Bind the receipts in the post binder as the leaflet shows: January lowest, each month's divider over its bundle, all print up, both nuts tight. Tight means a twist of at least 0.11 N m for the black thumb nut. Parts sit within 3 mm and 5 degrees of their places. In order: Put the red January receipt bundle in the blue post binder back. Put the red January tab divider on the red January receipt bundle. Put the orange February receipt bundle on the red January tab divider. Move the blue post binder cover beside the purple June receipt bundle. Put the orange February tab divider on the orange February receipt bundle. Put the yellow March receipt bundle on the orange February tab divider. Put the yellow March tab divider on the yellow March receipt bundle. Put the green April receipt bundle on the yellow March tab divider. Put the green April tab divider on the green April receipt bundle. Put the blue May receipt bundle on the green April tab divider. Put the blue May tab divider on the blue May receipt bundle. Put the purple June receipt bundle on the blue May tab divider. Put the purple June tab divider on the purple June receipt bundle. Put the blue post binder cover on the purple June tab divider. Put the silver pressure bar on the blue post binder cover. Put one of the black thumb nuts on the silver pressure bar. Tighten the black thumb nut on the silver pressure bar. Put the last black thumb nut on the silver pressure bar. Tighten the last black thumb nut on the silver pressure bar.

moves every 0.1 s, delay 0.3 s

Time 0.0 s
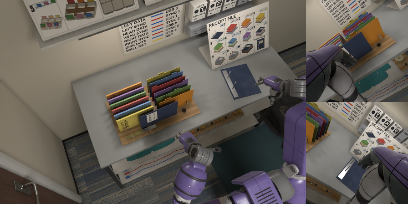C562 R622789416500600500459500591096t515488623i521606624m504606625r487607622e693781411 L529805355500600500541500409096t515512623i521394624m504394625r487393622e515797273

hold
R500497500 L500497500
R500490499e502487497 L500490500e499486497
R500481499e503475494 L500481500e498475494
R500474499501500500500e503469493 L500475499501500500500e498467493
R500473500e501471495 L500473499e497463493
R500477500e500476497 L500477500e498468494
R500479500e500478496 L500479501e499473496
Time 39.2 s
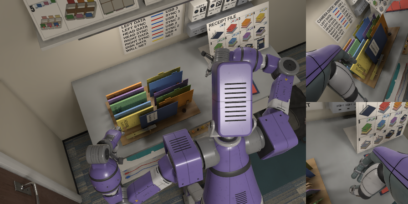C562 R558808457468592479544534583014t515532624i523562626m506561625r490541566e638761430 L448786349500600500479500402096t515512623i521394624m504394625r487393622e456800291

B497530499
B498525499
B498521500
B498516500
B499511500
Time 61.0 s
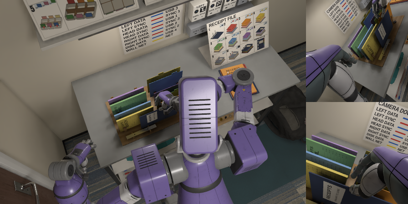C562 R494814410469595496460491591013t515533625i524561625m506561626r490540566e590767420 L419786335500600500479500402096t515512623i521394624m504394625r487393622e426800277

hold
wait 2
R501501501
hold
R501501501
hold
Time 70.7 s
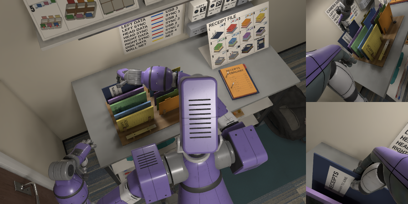C562 R443812444480598493457497590000t517541624i524554625m507554625r490543556e538762409 L419786335500600500479500402096t515512623i521394624m504394625r487393622e426800277

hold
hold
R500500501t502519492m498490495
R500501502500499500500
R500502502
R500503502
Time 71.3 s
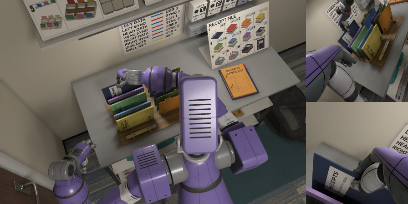C562 R443812443480598493457497590000t517541624i524554625m507554625r490543556e538762409 L419786335500600500479500402096t515512623i521394624m504394625r487393622e426800277

R500504501
R500505500
R500506499
R500506500
hold
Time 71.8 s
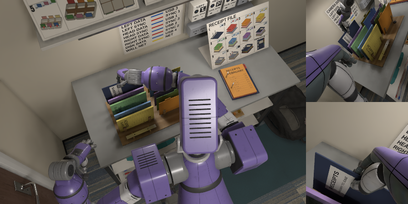C562 R443813444480598493457498590000t517541624i524554626m505553625r490543556e538763409 L419786335500600500479500402096t515512623i521394624m504394625r487393622e426800277

R500501500
hold
hold
R500509499500499500500e501509500
R500517499499498500500e501517500
R500520500499498500500e501518499
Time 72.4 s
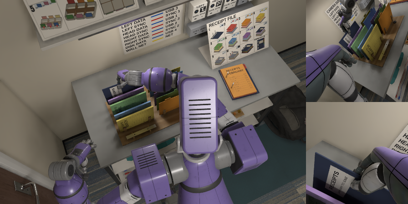C562 R443815444480598493456497590000t517541624i524554626m505553625r490543556e538764409 L419786335500600500479500402096t515512623i521394624m504394625r487393622e426800277

R500519500
R500515500499499500500
R500511500
R500505501
Rt501519492i498489495
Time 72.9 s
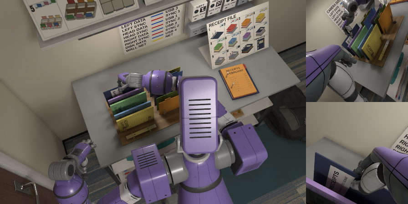C562 R443823444480598492454498589000t517541624i524554626m505553625r490543556e538771409 L419786335500600500479500402096t515512623i521394624m504394625r487393622e426800277

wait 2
Rt500510497i498494498m500495498
R500498500t500501500i499500500m500500501
R500494500t500499500i499501500m500501500
R500488501t500499500i500502500m500502500
R499476502t500499499i500502500m500502499
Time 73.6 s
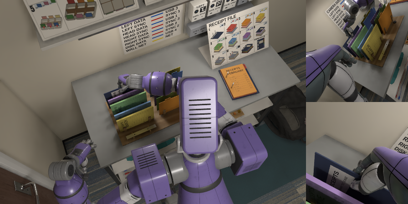C562 R443826444480598491454499589000t517541624i524554625m505553625r490543556e537773409 L419786335500600500479500402096t515512623i521394624m504394625r487393622e426800277

R500467500t500498500i500503500m500503500
R505470485t500495500i500505500m500505500r500498504
R512481468t499495500i500504500m501504500r500499505
R517490456501500499500t499496500m501503500r500499505
R519496452r500499505
